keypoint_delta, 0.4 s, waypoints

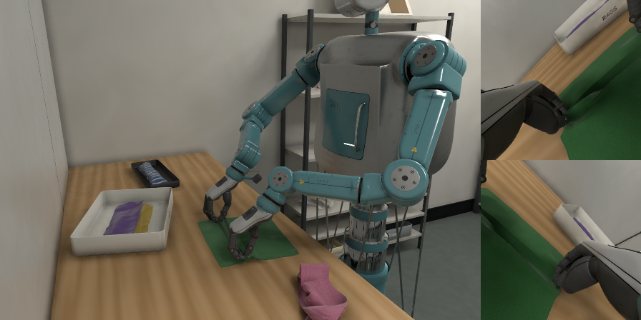R -77 517 1086, 0 100 0, -95 0 -31, 0, tips 16 43 122, 20 57 124, 4 58 124. L 1 517 867, 0 100 0, 95 0 32, 0, tips 17 -42 122, 21 -57 124, 4 -57 124. Base. Camera 532, -1 29 96, 100 2 0

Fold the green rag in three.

R500498500500501500499501500t502516493i500487495m501493497 L501499500499499500499499500t501482492i499515495m500505498 B500501500
